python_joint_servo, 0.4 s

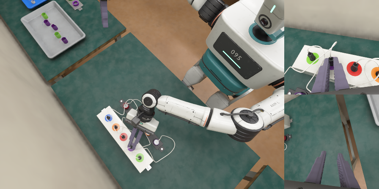R joints 128 78 -106 71 -70 94 -166, 477 -518 970, 33 30 -89, -21 -90 -38, 30. L joints 102 -5 -112 58 -114 79 -82, 683 49 853, 62 35 -70, 49 -87 0, 11. Torso joints 215. Base. Camera 639 80 1562, -17 -28 -95, -83 55 -1
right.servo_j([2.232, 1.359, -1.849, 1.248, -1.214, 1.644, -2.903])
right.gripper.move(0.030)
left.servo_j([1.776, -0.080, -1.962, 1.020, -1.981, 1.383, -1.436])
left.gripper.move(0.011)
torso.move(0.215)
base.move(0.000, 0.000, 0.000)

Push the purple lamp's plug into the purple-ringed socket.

right.servo_j([2.234, 1.360, -1.849, 1.249, -1.214, 1.645, -2.902])
left.servo_j([1.783, -0.074, -1.958, 1.028, -1.978, 1.385, -1.440])
left.gripper.move(0.000)
